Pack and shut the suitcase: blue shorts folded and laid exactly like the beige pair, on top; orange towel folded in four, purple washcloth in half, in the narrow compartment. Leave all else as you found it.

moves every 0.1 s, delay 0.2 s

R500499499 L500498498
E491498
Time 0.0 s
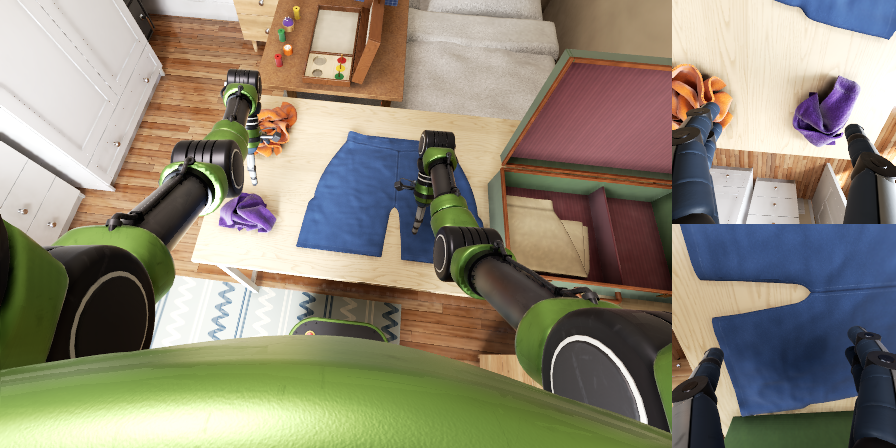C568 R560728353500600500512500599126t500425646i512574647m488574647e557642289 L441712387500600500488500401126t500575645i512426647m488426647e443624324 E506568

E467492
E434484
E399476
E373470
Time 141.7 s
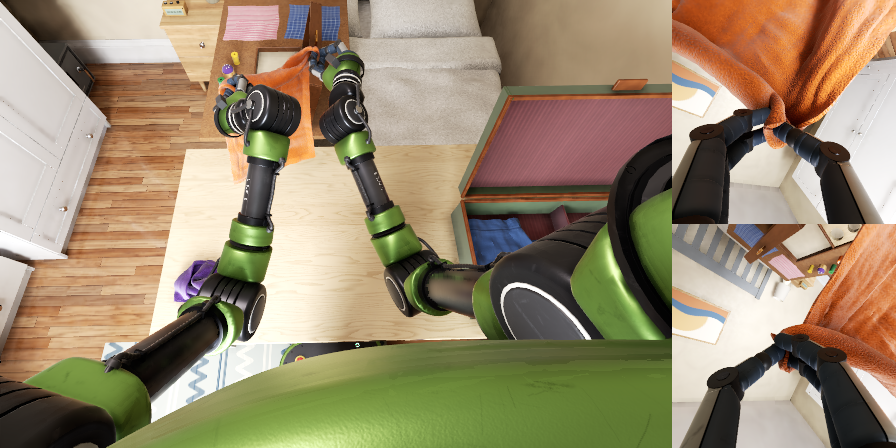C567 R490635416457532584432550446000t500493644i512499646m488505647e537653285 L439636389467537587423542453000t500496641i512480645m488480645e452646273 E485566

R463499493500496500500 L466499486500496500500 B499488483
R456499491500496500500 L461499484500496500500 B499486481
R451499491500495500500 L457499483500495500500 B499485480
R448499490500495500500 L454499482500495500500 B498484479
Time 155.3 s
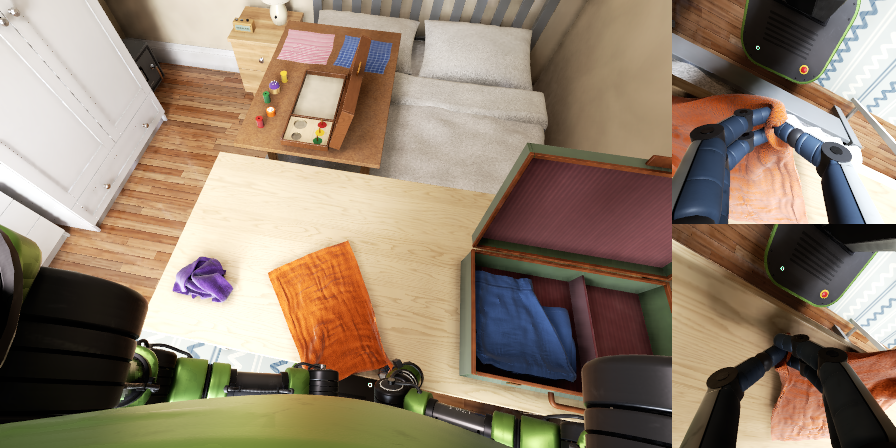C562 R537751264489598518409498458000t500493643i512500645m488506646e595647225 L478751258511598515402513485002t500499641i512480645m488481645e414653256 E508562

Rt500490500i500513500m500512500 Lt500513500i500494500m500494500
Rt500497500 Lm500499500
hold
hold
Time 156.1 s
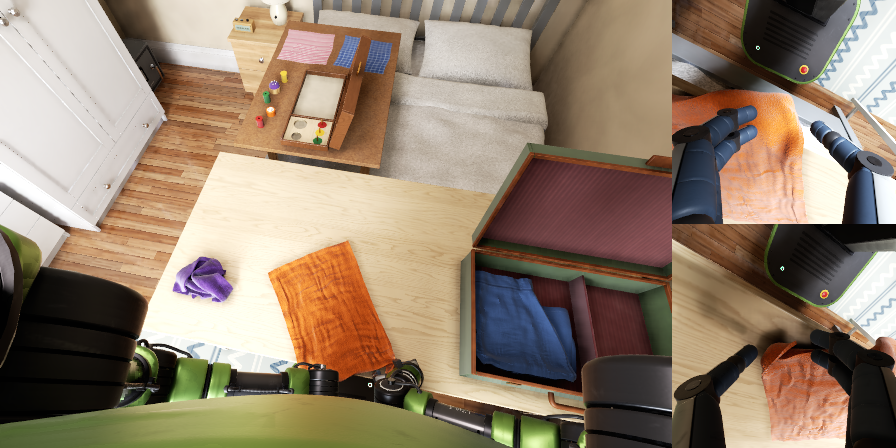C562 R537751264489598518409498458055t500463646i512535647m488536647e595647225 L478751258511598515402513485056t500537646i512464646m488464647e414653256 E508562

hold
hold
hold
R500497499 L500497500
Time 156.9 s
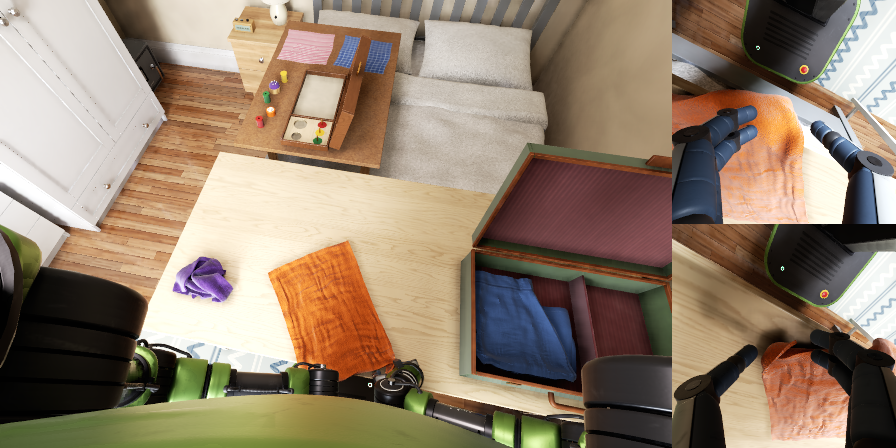C562 R537750264490598518409498458055t500463646i512535647m488536647e595647225 L479750258511598515402513485056t500537646i512464646m488464647e414653256 E508562

R500481500 L499481500
R500481500 L500481499
R500483500 L500483499
R499487500 L500487499
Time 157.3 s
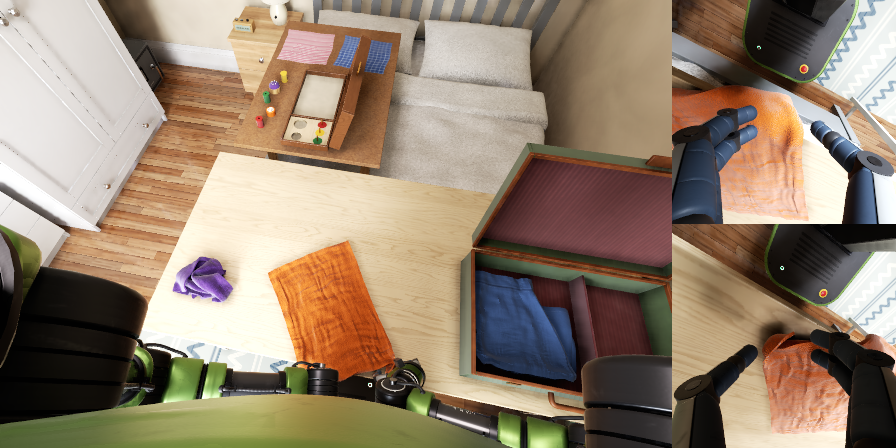C562 R537745264489598518409498458055t500463646i512535647m488536647e597646225 L478746258511598515402513485056t500537646i512464646m488464647e412652256 E508562

R500490499 L500490500
R500494499
hold
hold
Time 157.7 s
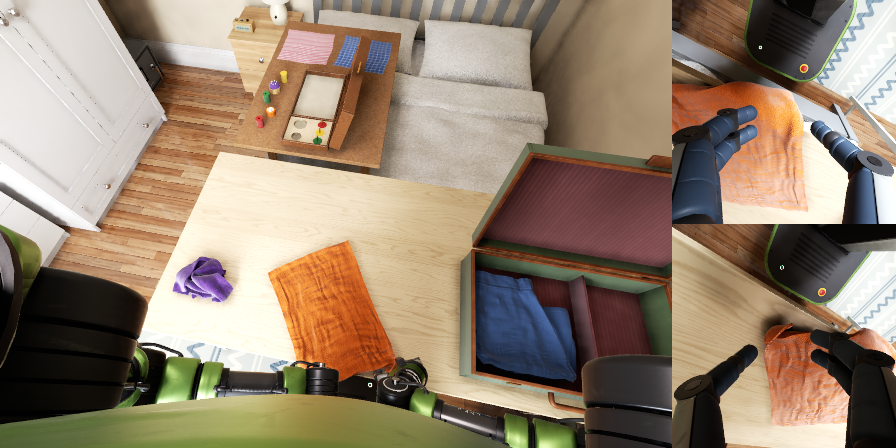C562 R537740264489598518409498458055t500463646i512535647m488536647e599645224 L478741258511598515402513485056t500537646i512464646m488464647e410651256 E508562

hold
R499500502499502500500t500503500i500498500m500498500 L499500501500498499500t500497500i500502500m500502500
R498501505499505501500t500511498i500492499m500492499 L499501502500495499500t500489498i500508499m500509499
R497501509498509501500t500504499i500497499m500497499 L498501504500491499500t500496499i500503500m500503499
R496502511498511502500t500499500i500499500m500499500 L498502505501487499500t500488497i500510498m500510498
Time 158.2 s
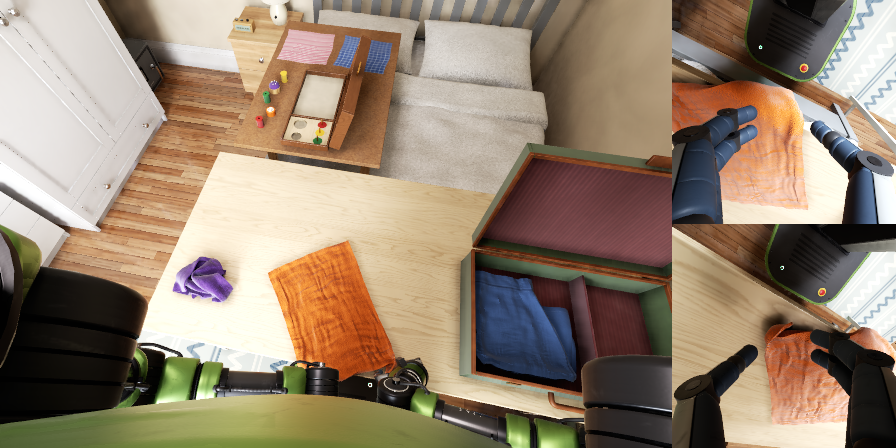C562 R537739264490598518409498458055t500464646i512535647m488536647e600645224 L479740258511598515402513485055t500537646i512464646m488465647e410651256 E508562

R495502514497515502500i500502501 L498502507501484498500t500504501i500498501m500497501
R494502517497517503500 L497503509500481497500m500497501
R494503519497519503500i500501500 L497503511500479497500m500495501
R493503520497519503500 L496503512500478497500i500498500
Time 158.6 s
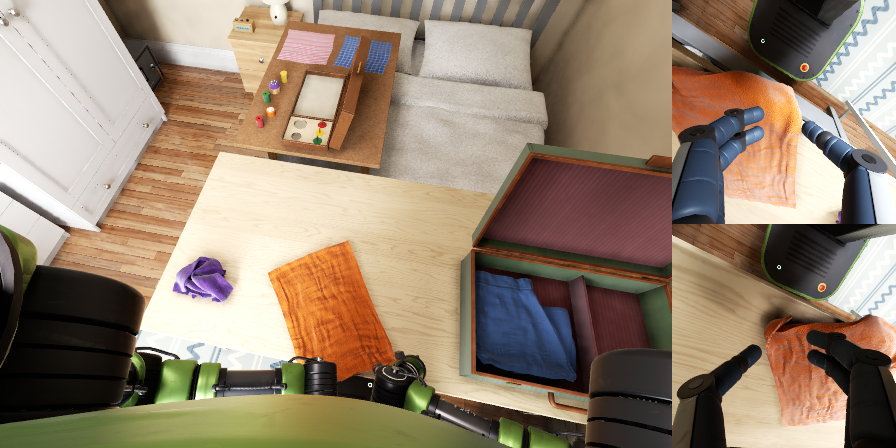C562 R536740267490598517405495469048t500467645i512532647m488532646e594646218 L478741260510598517405514472038t500527644i512472645m488472646e409651254 E508562

R493503520497519502500 L496504512499478498500
R493503521497519502500 L496504512499478498500
R493503521497519501500 L497504513498478498500
R494504521498519501500 L497503514498478498500
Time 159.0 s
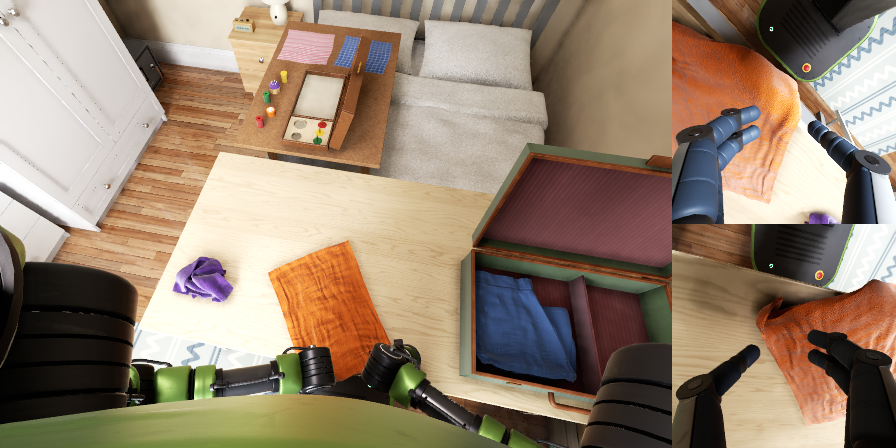C562 R534741274490598515401491491050t500466645i512533647m488533646e583650214 L477742264509598519415517450049t500534646i512467647m488467647e409651248 E508562

R493504520498519501500 L497503515498478498500
R493504520499519501500 L496503515498478499500
R493504521499518500500 L496503516497478500500
R493504521499518500500 L496503516497478500500
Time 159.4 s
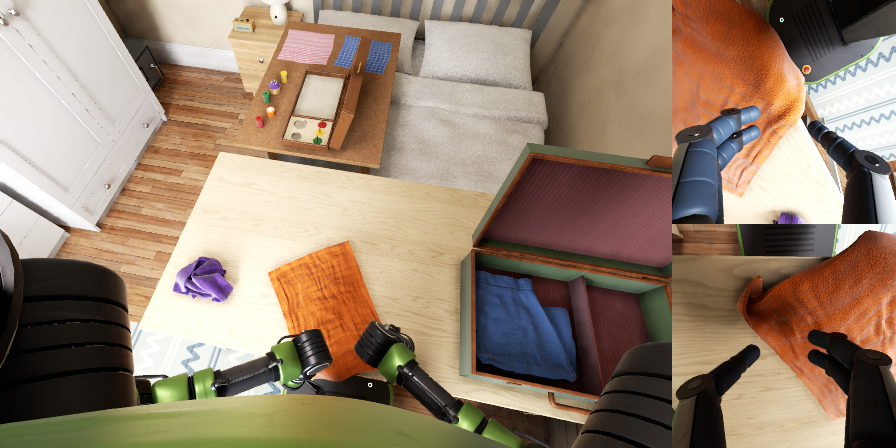C562 R532743281492599514402489514050t500466645i512533647m488533646e574653217 L476743269506598518432517429050t500534646i512467647m488467647e412651241 E508562

R493504521499518500500 L496504517496478500500
R492504520499518500500 L496504517497478500500
R492504520499518500500 L497504517497478500500
R491504520499518501500 L497503517497478500500
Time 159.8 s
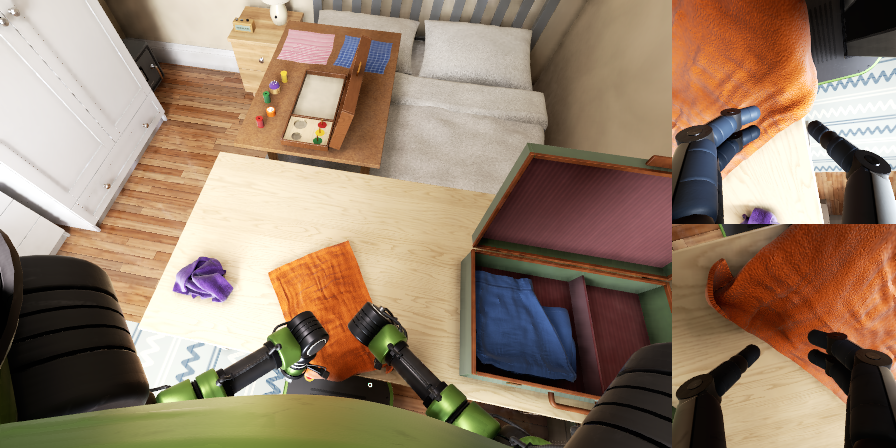C562 R530744288494599515407489535050t500466645i512533647m488533646e566656223 L475744274502599516452515413050t500534646i512467647m488467647e418652235 E508562

R492504520499518501500 L498503516498478500500
R492504520499518502500 L497503515498478500500
R491503520499519502500 L498504515499478500500
R491503520499519502500 L498503515499478499500
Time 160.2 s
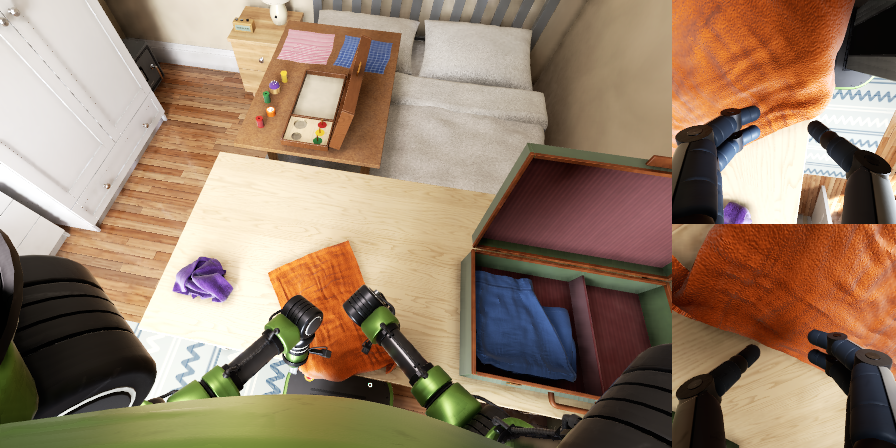C562 R527745294496599515415489552050t500466645i512533647m488533646e559657230 L474745279499599512473511404050t500534646i512467647m488467647e425653233 E508562

R491503519498520502500 L499504514499478499500
R491503519498519503500 L499503513500478499500
R491503519497520503500 L500503512500478498500
R491503519497519503500 L499503511500479498500
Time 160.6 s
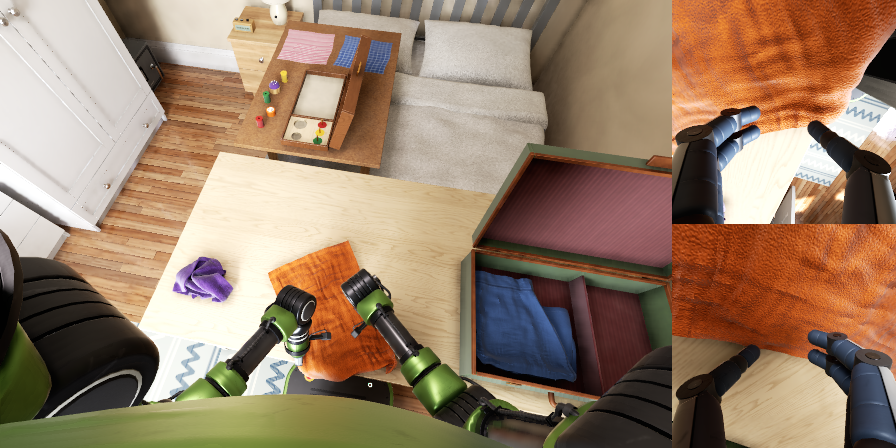C562 R524747302498599514431489571050t500466645i512533647m488533646e554658238 L473747285496599509502509400050t500534646i512467647m488467647e430654233 E508562

R492502517497518503500 L499503510500481498500
R494502514498515503500 L500503509501483498500
R495501510498512503500 L500502507501487499500
R496501507499509502500 L501501504501490499500
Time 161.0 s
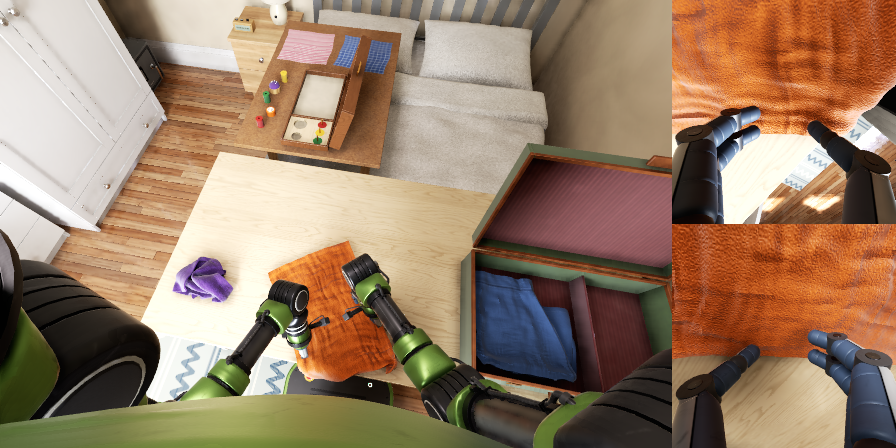C562 R521748308497599511449489585050t500466645i512533647m488533646e550657246 L473748289496600508527509404050t500534646i512467647m488467647e433654232 E508562

R498500504 L500500502
hold
hold
R500499499500500500500 L500500499500500500500
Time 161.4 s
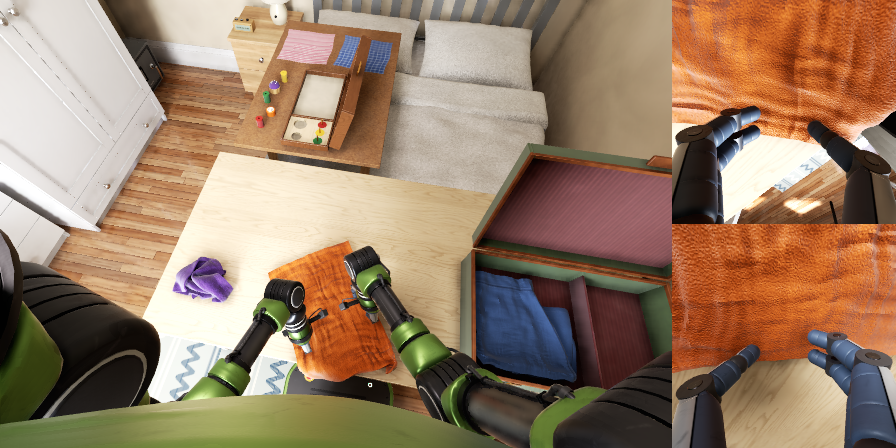C562 R519749311496599510460490591050t500466645i512533647m488533646e548657250 L473749291496600508539509409050t500534646i512467647m488467647e434655232 E508562

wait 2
R500501499 L501501499
R500503500499500500500 L500503499499500500500
R500506500498500499500 L500506500499500499500
R500508500 L499508500498500499500
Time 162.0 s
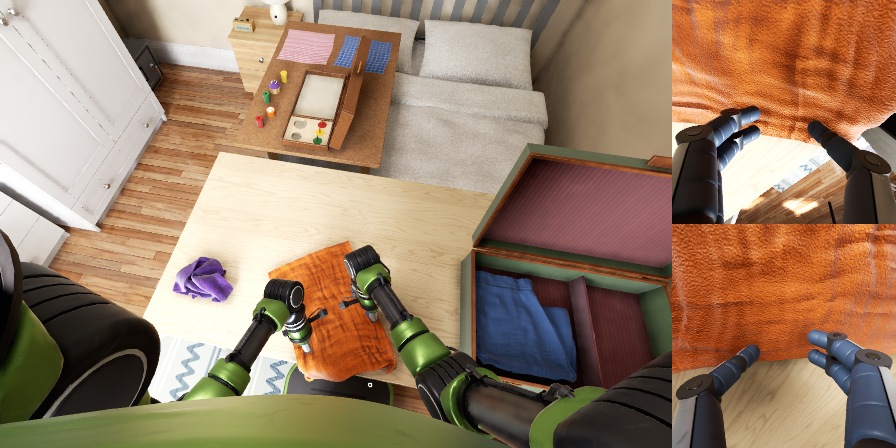C562 R519749311496599510460490591050t500466645i512533647m488533646e548657250 L473749291496600508540509409050t500534646i512467647m488467647e435655232 E508562

R499511500497500498500 L500510500498500499500
R499513500497500498500 L499512500497500499500
R499512500496500498500 L499512500497500499500
R500511499497500499500 L499511500
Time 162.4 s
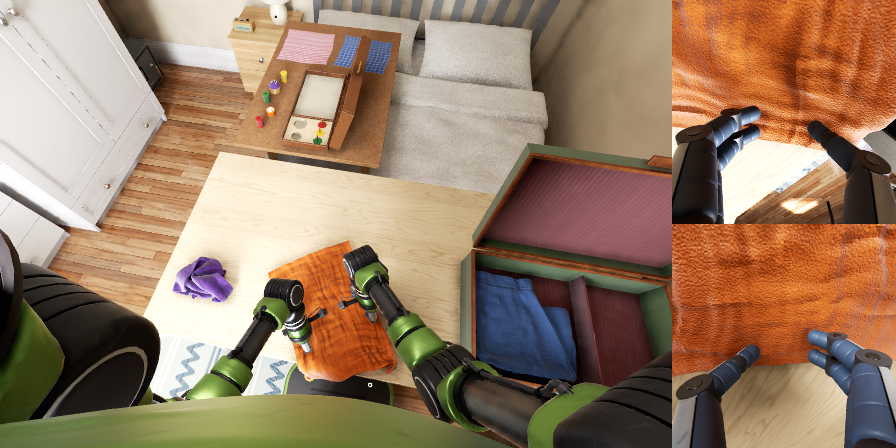C562 R519751312497600507460492591050t500466645i512533647m488533646e547656253 L472751291497600506540507409050t500534646i512467647m488467647e436655234 E508562

R500508500 L500508499498500499500
R500506499498500500500 L500506499
L500504499
R500502499
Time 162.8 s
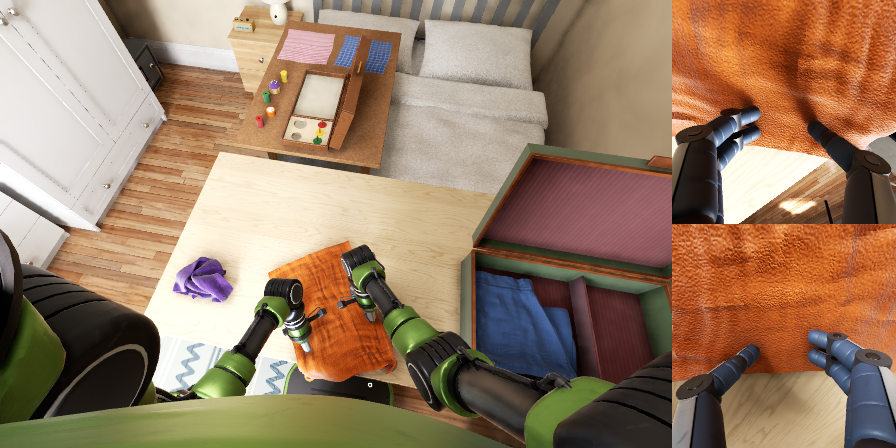C562 R519755312498600503460496592050t500466645i512533647m488533646e544655258 L472756291499600503540503408049t500534645i512467647m488467647e438656237 E508562

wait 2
Lt500502501
hold
Rt500505500i500495500m500495500 Lt500496500i500505500m500505500
hold
Ri500495500 Lt500495500i500505500m500505500
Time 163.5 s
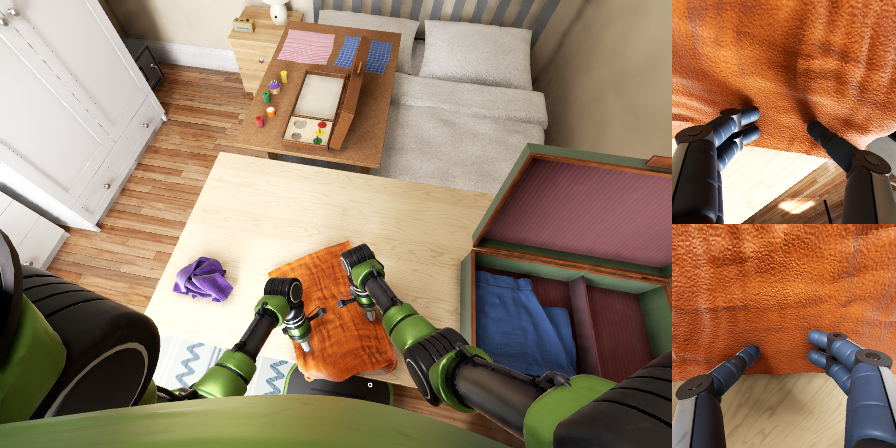C562 R519756312499600502460498592050t500466645i512533647m488533646e544654260 L472756292499600502540502408049t500533645i512467646m488467647e438656238 E508562

Rt500505500i500495500m500495500 Li500505500m500505500
Ri500495500 Lt500496500i500505500m500505500
Rt500504500i500495500m500495500 Lt500496500i500505500m500505500
Rt500504500i500495500m500495500 Lt500496500i500505500m500505500
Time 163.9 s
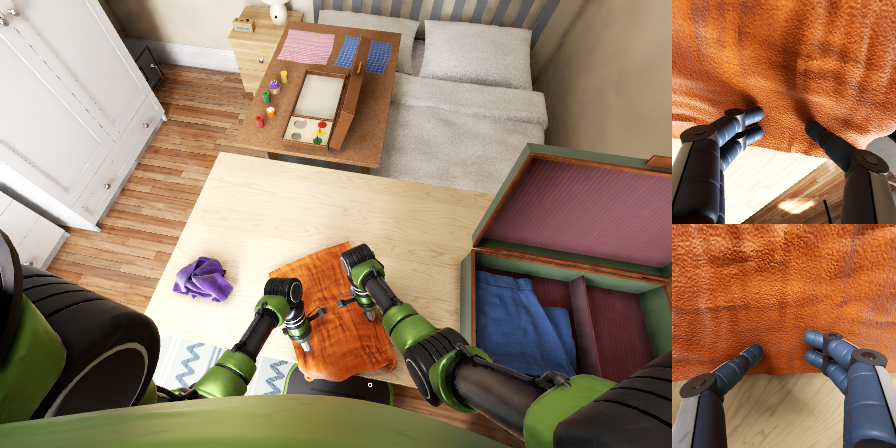C562 R519756312499600502460497592041t500470645i512528647m488529646e543654261 L472756292499600502540502408042t500531645i512471647m488471647e438656238 E508562

Rt500504500i500495500 Lt500496500i500505500m500505500
Rt500504500i500495500m500496500 Lt500496500i500505500m500505500
Rt500504500i500495500m500496500 Lt500496500i500505500m500505500
Rt500504500i500495500m500496500 Lt500496500i500505500m500505500
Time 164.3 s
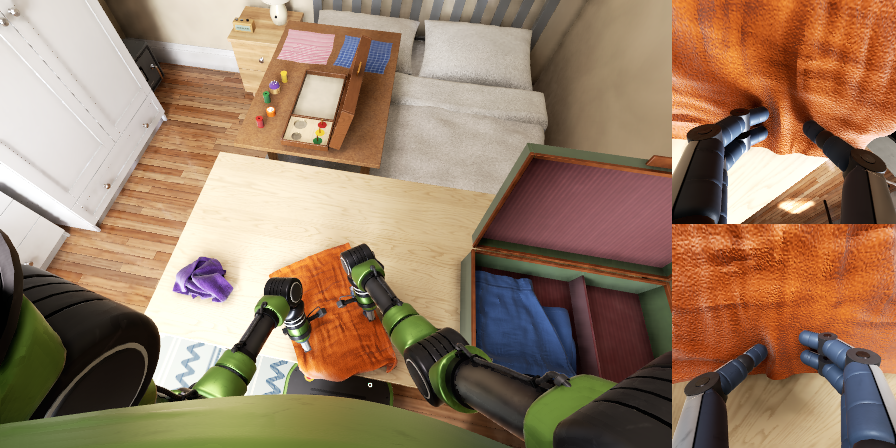C562 R519756312498600502460497592032t500474645i512523647m488524646e544654261 L472756292499600502540502408035t500528645i512476647m488476647e438656238 E508562

Rt500504500i500495500m500496500 Lt500501500i500505500m500505500
Rt500504500i500495500m500496500 Li500505500m500505500
Rt500504500i500495500m500496500 Li500505500m500505500
Rt500504500i500495500m500496500 Li500505500m500505500
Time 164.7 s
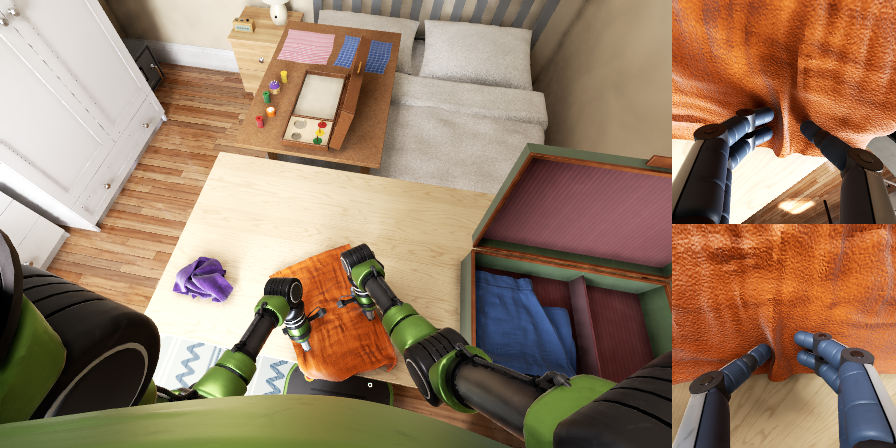C562 R519756312498600502460497592025t500478645i512519647m488521646e544654260 L472756292499600502540502408028t500526645i512481647m488481647e438656238 E508562

Rt500504500i500495500m500496500 Li500505500m500505500
Rt500504500i500495500m500496500 Lt500501501i500505500m500505500
Rt500504500i500494499m500496500 Li500505500m500505500
Rt500505500m500496500 Li500505500m500505500
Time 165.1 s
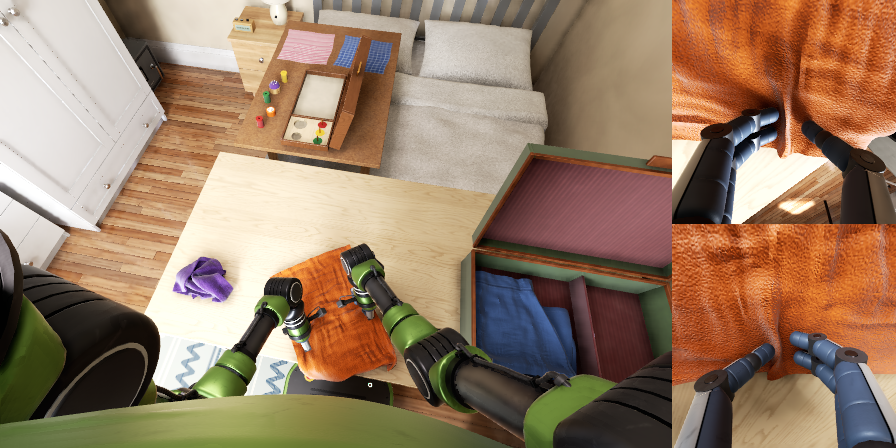C562 R519756312498600502460497592016t500482645i512514647m488517646e544654260 L472756292499600502540502408024t500527645i512486647m488486646e438656238 E508562

Rt500505500i500494500m500496500 Li500505500m500505500
Rt500505500m500496500 Li500505500m500505500
Rt500505500i500495500m500496500 Li500506500m500505500
Rt500505500i500494499m500495500 Li500506499m500505500
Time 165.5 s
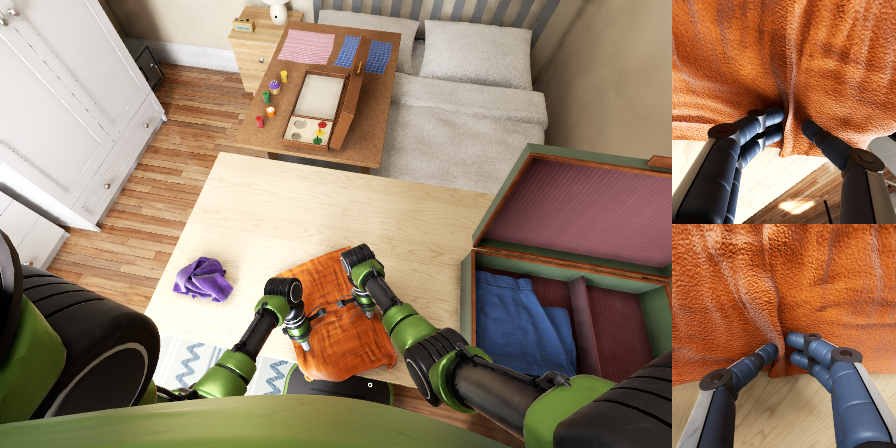C562 R519756312498600502460497592008t500486646i512510647m488513646e544654260 L472756292499600502540502408018t500527645i512491647m488492647e438656238 E508562

Rt500501499i500496499m500495500 Li500506499m500505500
Ri500498499m500495500 Lt500499500i500502499m500501499
Rm500494500 Lt500488497i500509496m500508496
Rm500494499 Lt500477492i500517491m500516491
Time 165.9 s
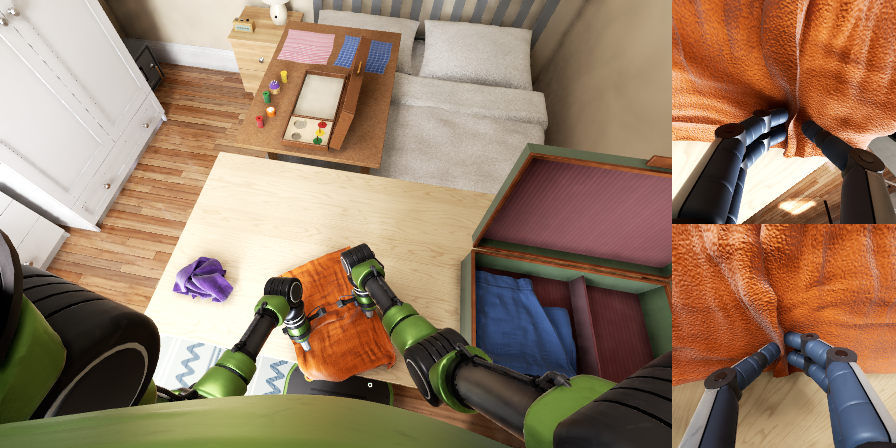C562 R519756312498600502460497592004t500488646i512508648m488510647e544654260 L472756292499600502540502408014t500527645i512496647m488496647e438656238 E508562

Rt500501500m500493500 Lt500471487i500522487m500521488
Rt500501500 Lt500476489i500519489m500518490
Rt500507497i500494497m500494497
Rt500518491i500485493m500486492
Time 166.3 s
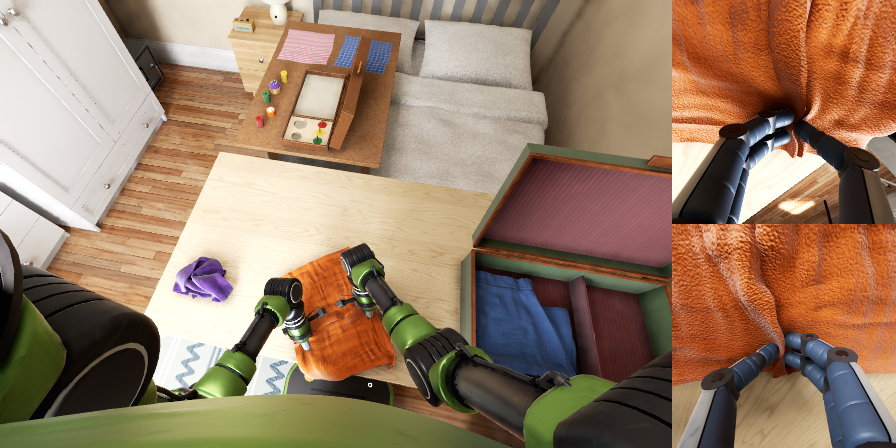C562 R519756312498600502460497592003t500486646i512508647m488506647e544654260 L472756292499600502540502408001t500519643i512501644m488501644e438656238 E508562

Rt500527485i500478489m500479488
Rt500528484i500477488m500477487
hold
hold
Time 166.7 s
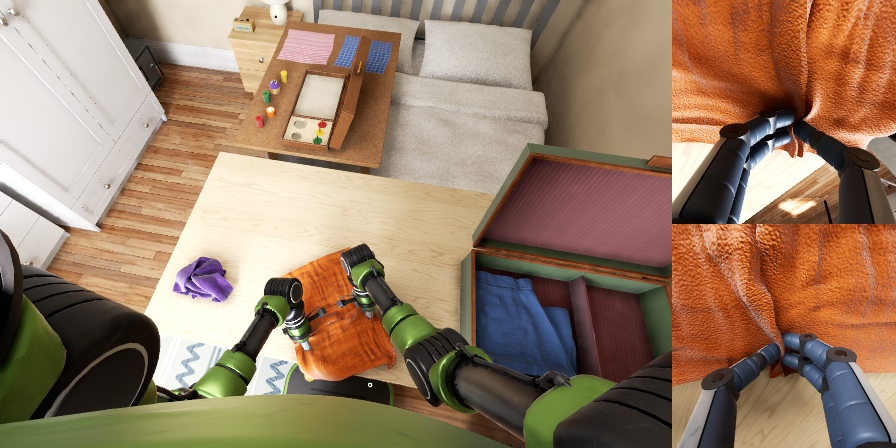C562 R519756312498600502460497592000t500488645i512505646m488504646e544654260 L472756292499600502540502408000t500519642i512502644m488501644e438656238 E508562

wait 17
R500499498501500500500 L499500499
R500496498502500501500 L499497499502500501500
R500492498504500502500 L499492500503500501500
R500488499506500502500 L499488501504500502500
R500483500508500503500 L499483502504500502500
R501479500509500504500 L499480503505500503500
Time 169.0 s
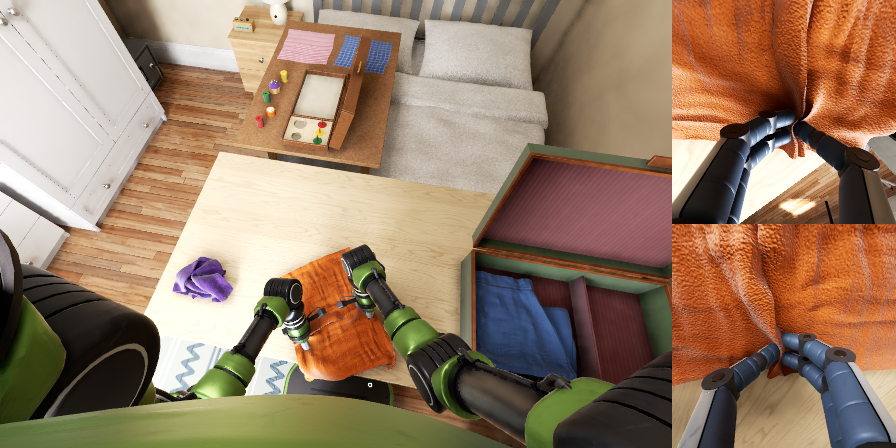C562 R519754312497600505460494592000t500488645i512505646m488504646e545655258 L472754292498600504540504408000t500519642i512502644m488502644e438656236 E508562

R501475502511500505500 L500476505506500503500
R501473503512500505500 L500474506507500503500
R501472504512500505500 L501472507508500503500
R502471505512500505500 L502471508509500504500
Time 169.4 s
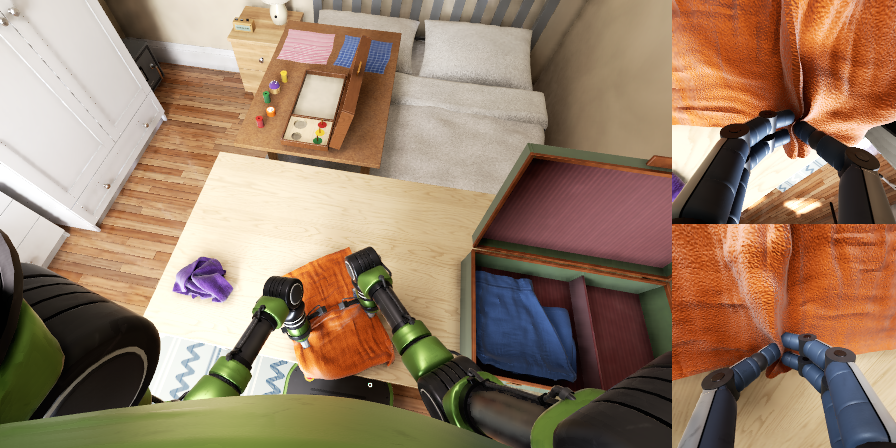C562 R519747313493599516461483590000t500489644i512505646m488504646e549657249 L472748294495599510540511409000t500519642i512502644m488502644e435655233 E508562

R502471506511500505500 L502471508510500505500
R503471508511500505500 L503471510511500505500
R503472510510500505500 L503472510511500505500
R504472511510500504500 L504472511511500505500m500518489
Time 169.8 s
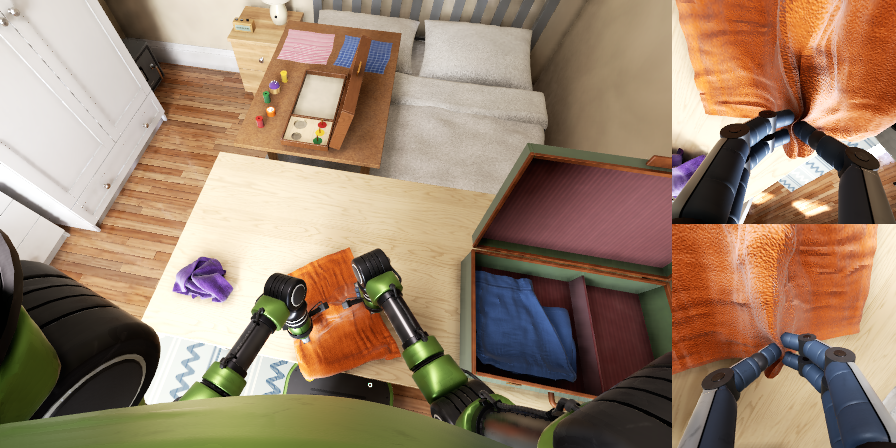C562 R519737315487595529462469587000t500489644i512505646m488504646e553658239 L472738297491597520539522411000t500519642i512502645m488501645e432653229 E508562

R504473513509500504500 L504473511511500505500
R505474514509500504500 L505473512511500505500
R505474515509500504500 L504474513511500505500
R505474515509500504500 L505474514511500505500
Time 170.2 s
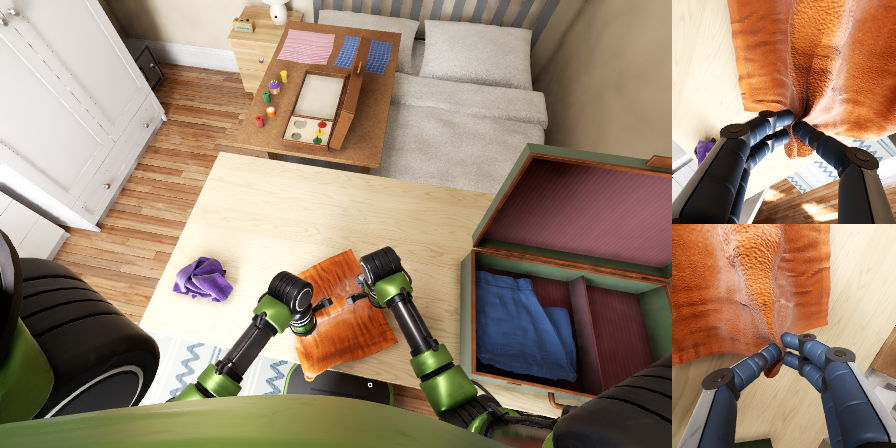C562 R520728320483590539464457583000t500489644i512505646m488504646e556658234 L473729301485593533537536414000t500518642i512502645m488501645e428652228 E508562

R505474515508500503500 L505474514510500504500
R505475516507500503500 L505474515509500504500
R505475517506499503500 L505474516508499503500
R505476518506499503500 L506475517507499503500
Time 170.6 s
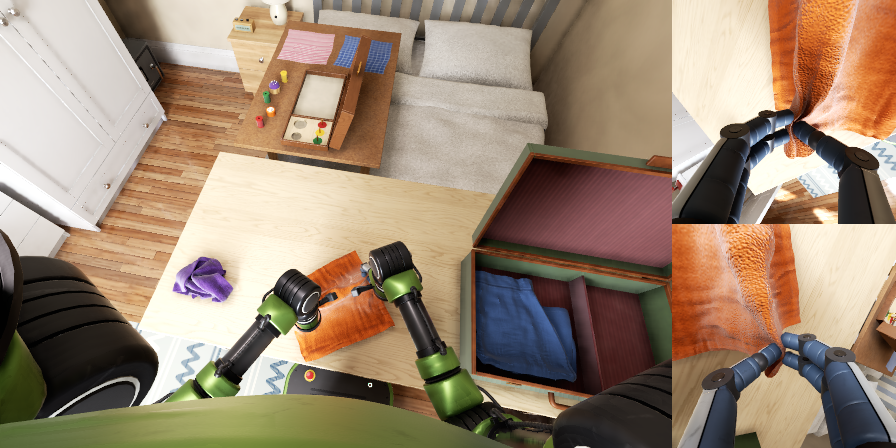C562 R522719325479585548466448578000t500489644i512505646m488504646e556658231 L475720306481588544535548419000t500518642i512501645m488501645e425652230 E508562

R505476519506499502500 L506476517507499503500
R506477519505500502500 L507476518507500503500
R506477520505500502500 L506477519507500503500
R506478520505500502500 L507478519507500503500
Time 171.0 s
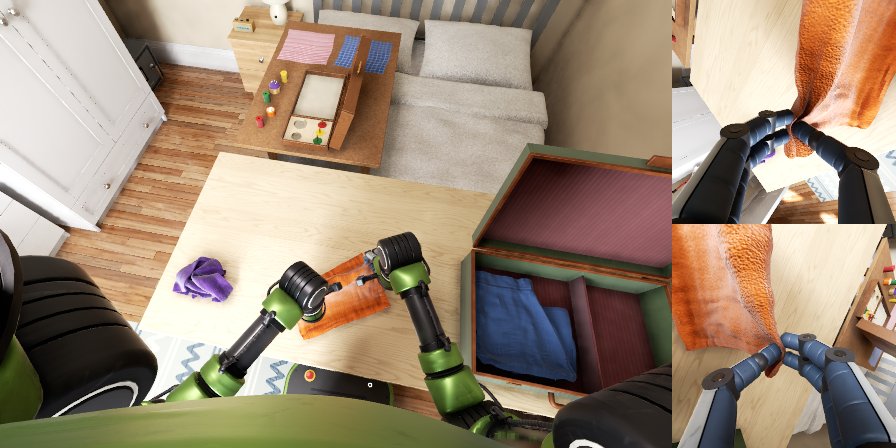C562 R524711332476581553467442574000t500489644i512505646m488504646e556658232 L477711312477583551534555424000t500518642i512501645m488501645e426653233 E508562

R506479522506500502500 L507479520507499504500
R507481523506500502500 L507480521507499504500
R507483524505499502500 L507481522506499503500
R507484524504499502500 L508482524505500502500
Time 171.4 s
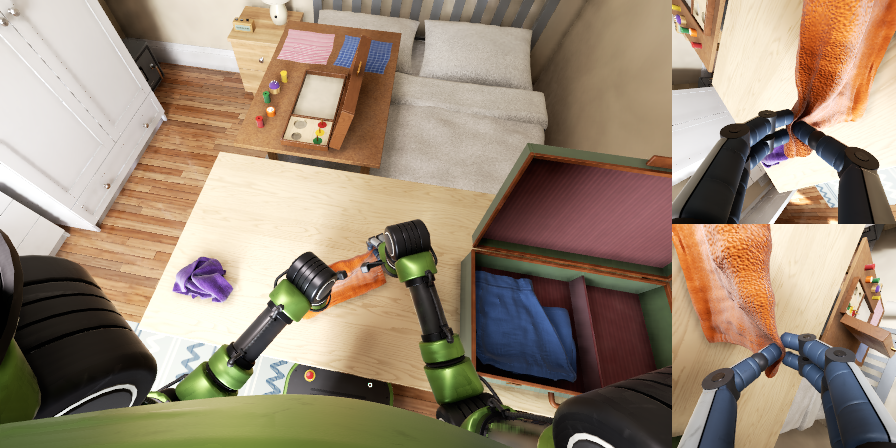C562 R526704339474577558468437571000t500489644i512505646m488504646e555658235 L479704319474578557532562429000t500518642i512501645m488501645e428655236 E508562

R507484525503499502500 L508484525504500502500
R507485525 L508485525504499502500
R507486527503500501500 L508486525504499502500t500479491
R507488526503500501500 L507487525
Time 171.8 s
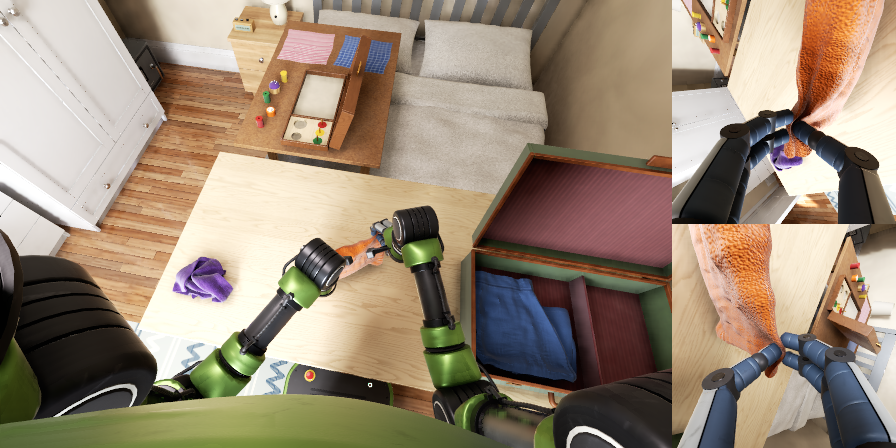C562 R528698348472574561469433567000t500489644i512505646m488504646e553658240 L481698328472574561531567433000t500518642i512501645m488501645e433656242 E508562

R507490524 L507489524503500501500
R506491522502499501500 L506491522503499501500
R505492519 L505493518
R504494516502499501500 L504494515502499501500
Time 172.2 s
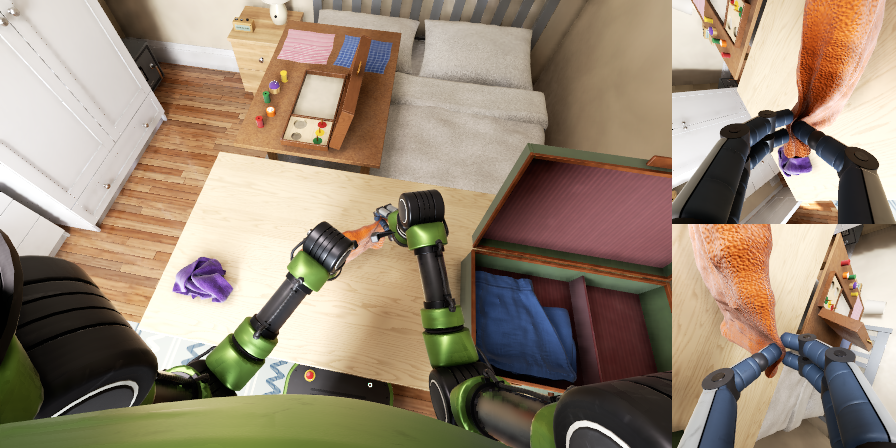C562 R531694356471572563470431566000t500489644i512505646m488504646e552657248 L484694336470572563530570435000t500518642i512501645m488501645e439657247 E508562

R503495512 L504495511502500501500
R502497508 L503497508
R501498504
L500499501
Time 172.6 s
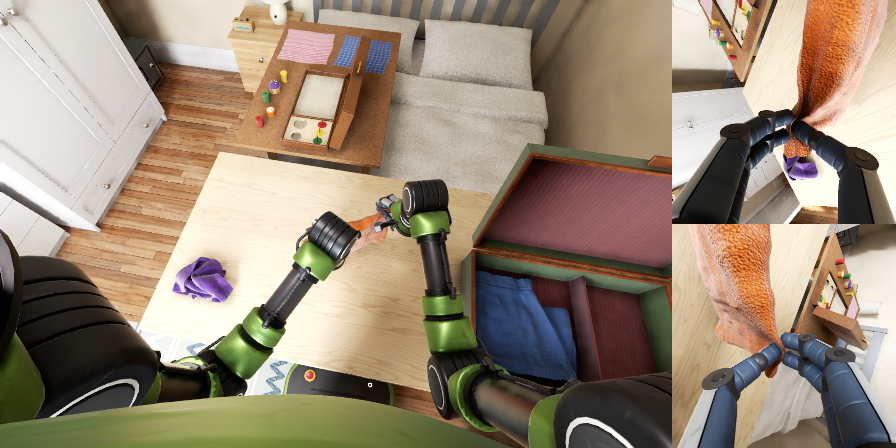C563 R532693362469571563470430564000t500489644i512505646m488504646e552656253 L485692342469570565530572437000t500518642i512501645m488501645e443658251 E508562

hold
hold
L500499499
hold
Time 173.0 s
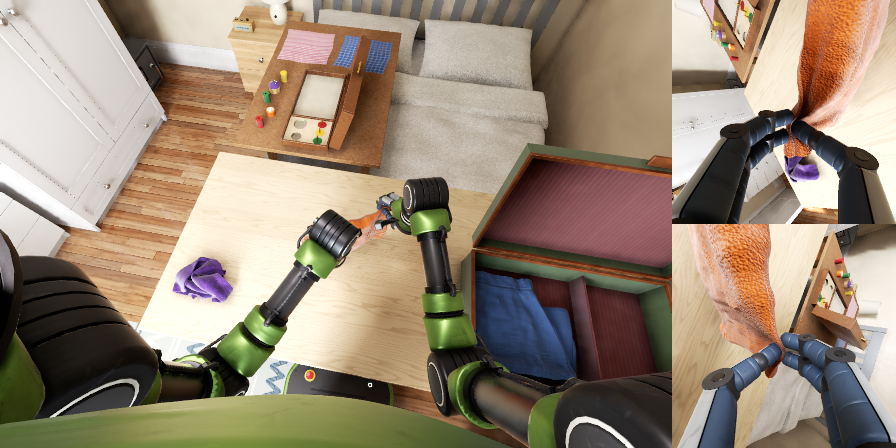C562 R532692363469571564470429564000t500489644i512505646m488504646e552656254 L486692343469569565530572437000t500518642i512501645m488501645e443658252 E508562

hold
hold
hold
L499499498
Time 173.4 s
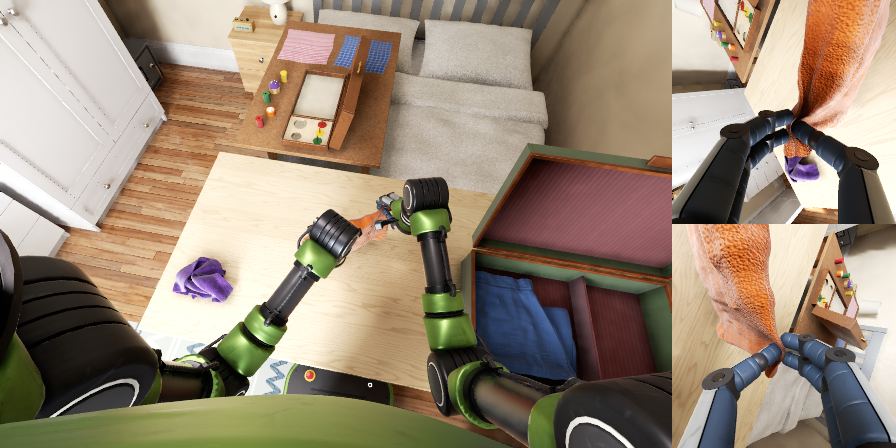C562 R532693363469571564470429564000t500489644i512505646m488504646e552656254 L486692343469569565530572437000t500518642i512501645m488501645e443658252 E508562

hold
hold
hold
hold
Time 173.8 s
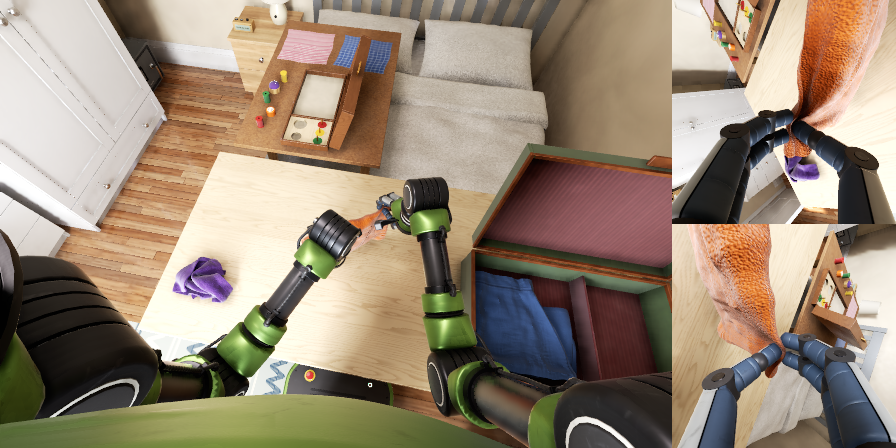C562 R532692363469571564470429564000t500489644i512505646m488504646e552656254 L486692342469569565530572437000t500518642i512501645m488501645e443658252 E508562

hold
hold
hold
hold
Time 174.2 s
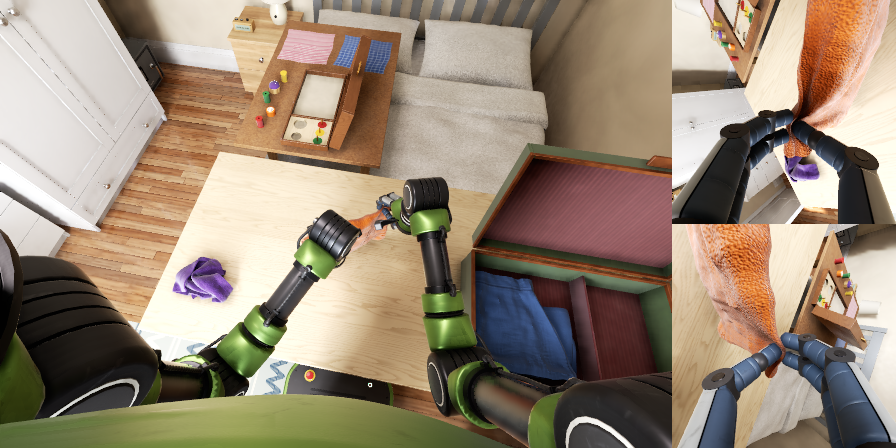C562 R532693363469571564470429564000t500489644i512505646m488504646e552656254 L486692342469569565530572437000t500518642i512501645m488501645e443658252 E508562

hold
hold
hold
hold
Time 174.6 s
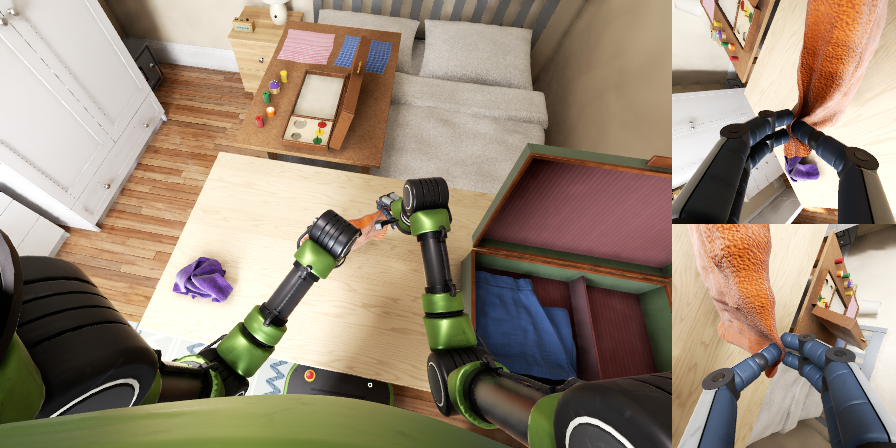C562 R532692363469571564470429564000t500489644i512505646m488504646e552656254 L486692342469569565530572437000t500518642i512501645m488501645e443658252 E508562

hold
hold
hold
hold
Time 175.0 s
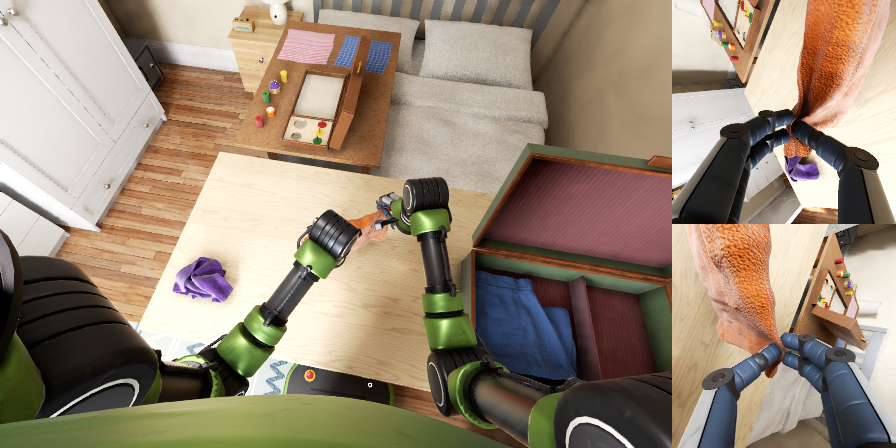C562 R532693363469571564470429564000t500489644i512505646m488504646e552656254 L486692342469569565530572437000t500518642i512501645m488501645e443658252 E508562

hold
hold
hold
hold
hold
